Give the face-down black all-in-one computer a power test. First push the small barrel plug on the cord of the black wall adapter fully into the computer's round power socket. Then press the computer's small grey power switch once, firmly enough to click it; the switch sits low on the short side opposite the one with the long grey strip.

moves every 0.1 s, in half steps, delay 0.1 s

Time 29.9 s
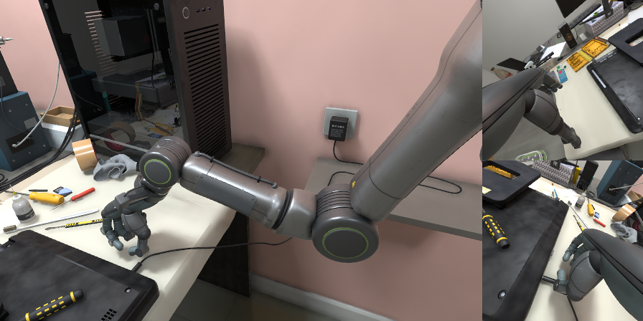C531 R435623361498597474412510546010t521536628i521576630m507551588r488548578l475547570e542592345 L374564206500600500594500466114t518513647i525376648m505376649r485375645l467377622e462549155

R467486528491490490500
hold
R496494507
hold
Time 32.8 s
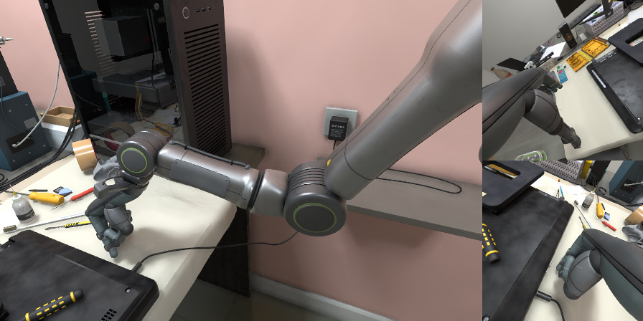C531 R427625362505595469410517541000t525552596i521556648m507551588r488548579l473546571e532585353 L374564206500600500594500466114t518513647i525376648m505376649r485375645l467377622e462549155

R494504481
R496500482
R497498488
R498498492
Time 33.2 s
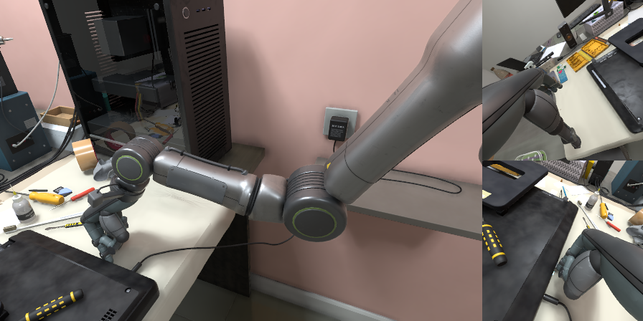C531 R426626359504595469410517541000t525552596i521556648m507551588r488548579l473546571e531585350 L374564206500600500594500466114t518513647i525376648m505376649r485375645l467377622e462549155

hold
hold
hold
Ri500502501
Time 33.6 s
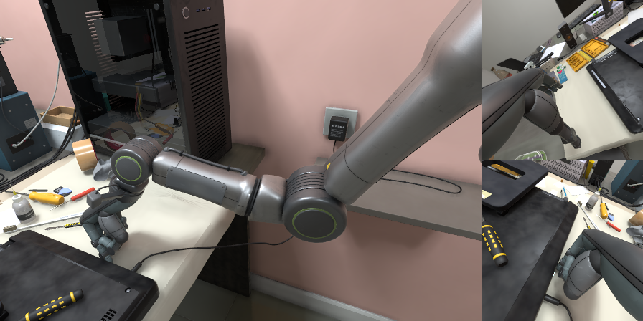C531 R426626359504595469410517541000t525552596i521556648m507551588r488548579l473546571e531585350 L374564206500600500594500466114t518513647i525376648m505376649r485375645l467377622e462549155

hold
hold
hold
hold
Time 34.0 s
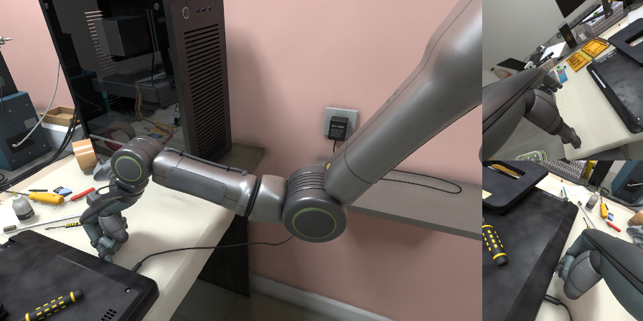C531 R426626359504595469410517541000t525552596i521556648m507551588r488548579l473546571e531585350 L374564206500600500594500466114t518513647i525376648m505376649r485375645l467377622e462549155

hold
hold
hold
hold
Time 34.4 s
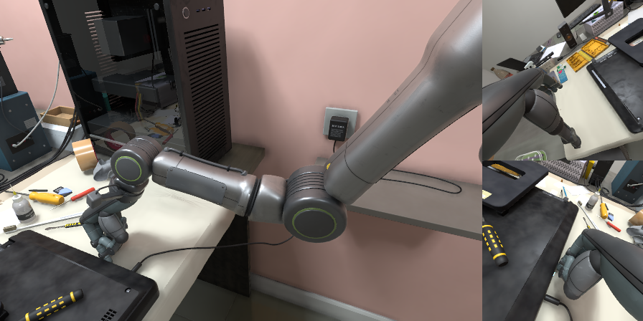C531 R426626359504595470410517541000t525552596i521556648m507551588r488548579l473546571e531585350 L374564206500600500594500466114t518513647i525376648m505376649r485375645l467377622e462549155

Ri499501500
hold
Ri499500500
Ri500501500
